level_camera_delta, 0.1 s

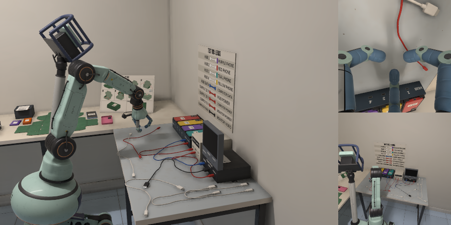R -178 645 1743, 7 96 27, 24 -28 93, 32, tips 0 -24 133, 21 12 133, -21 12 133. Base. Camera 710, -1 30 95, 100 2 0

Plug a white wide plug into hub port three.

R454503531497479501500t500500500i500500500m500500500 B500500500
